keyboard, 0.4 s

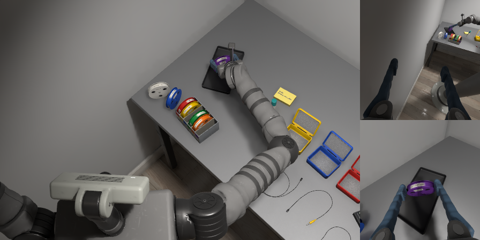R 19 1510 1070, -18 65 74, 97 0 23, 81. L -810 1233 414, 34 52 78, 89 10 -45, 124. Camera 1594, -9 88 47, 99 11 0

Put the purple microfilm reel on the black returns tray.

R> z19
